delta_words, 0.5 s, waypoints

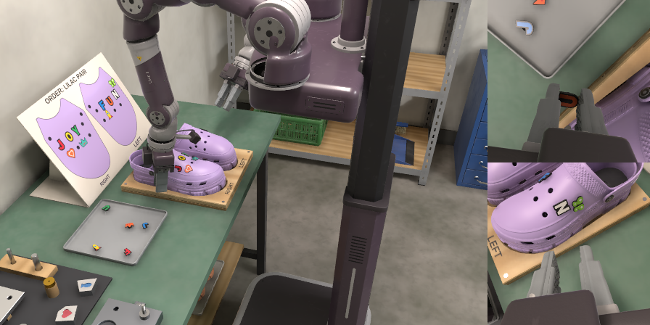R -74 763 1375, -47 70 -53, -79 -6 61, 24. L -230 814 1044, -14 99 1, -28 -5 96, 20. Base. Camera 903, -1 58 81, 100 1 0

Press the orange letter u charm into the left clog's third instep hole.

R right 0 L right 14 up 45 away 25 tipnear 6 cw 58 tipleft 2 close 20 B500500500
